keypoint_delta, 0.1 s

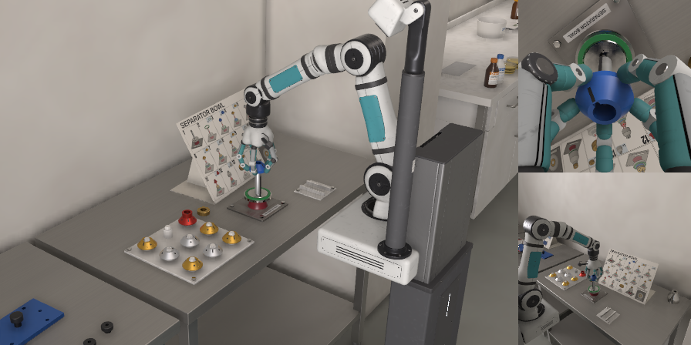R 3 987 2060, 1 100 0, -83 0 56, 51, tips 0 -33 146, 32 -10 146, 20 27 146, -20 28 146, -33 -11 146. Base. Camera 2007, 0 44 90, 100 -1 0

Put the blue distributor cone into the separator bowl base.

R500523500487500508511500492t500512495i485507493m490486493r509485493l515507494
